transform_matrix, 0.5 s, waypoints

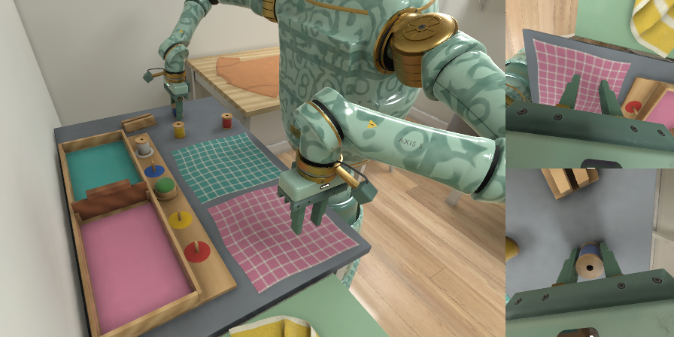R 384 -384 13, 6 -1 -100, 3 -100 2, 34. L 354 312 123, -2 0 -100, 100 1 -2, 33. Base. Camera 639 601 545, -40 -68 -61, -88 48 4
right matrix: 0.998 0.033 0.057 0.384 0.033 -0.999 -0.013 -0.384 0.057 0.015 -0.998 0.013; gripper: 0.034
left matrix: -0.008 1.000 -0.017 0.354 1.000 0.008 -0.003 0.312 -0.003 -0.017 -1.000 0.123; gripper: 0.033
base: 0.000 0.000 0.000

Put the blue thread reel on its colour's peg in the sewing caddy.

right matrix: 0.998 0.034 0.059 0.391 0.035 -0.999 -0.013 -0.370 0.058 0.015 -0.998 0.074; gripper: 0.024
